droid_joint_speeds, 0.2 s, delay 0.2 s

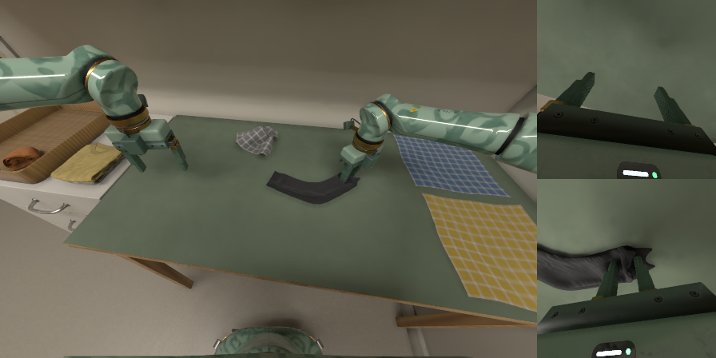R joints 103 43 -103 87 -115 92 -12, 569 -254 820, -1 2 -100, 48 -88 -3, 27. L joints 127 51 -116 104 -105 95 -159, 515 273 920, -1 -1 -100, 3 -100 1, 100. Torso joints 224. Base. Head 0 50. Camera 194 0 1253, 64 0 -77, 0 -100 0

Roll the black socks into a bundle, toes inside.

[-0.02, 0.02, 0.02, -0.06, 0.07, 0.00, -0.10, 0.64, 0.00, 0.00, 0.00, -0.01, 0.00, 0.00, 0.00, 0.09, 0.000, 0.000, 0.000, 0.00, 0.00, 0.00]
